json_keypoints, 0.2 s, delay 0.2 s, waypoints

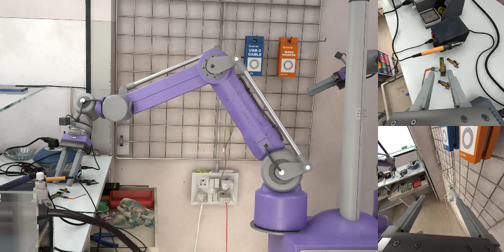R 471 -71 388, 19 85 -49, 89 -36 -28, 80. L 8 794 164, -53 23 -82, 40 92 0, 33. Camera -1303 551 585, 98 -8 -19, -8 -100 4
{"right": {"points": [447.6, -173.3, 447.2, 426.2, -53.1, 402.3, 514.9, -89.6, 374.0]}, "left": {"points": [71.2, 767.0, 261.6, 18.2, 818.7, 163.5, -2.8, 770.0, 163.5]}}

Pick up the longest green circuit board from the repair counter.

{"right": {"points": [447.5, -173.2, 447.2, 426.2, -53.1, 402.3, 514.9, -89.5, 374.0]}, "left": {"points": [69.4, 771.0, 253.7, 16.0, 821.5, 155.6, -3.8, 775.5, 155.5]}}
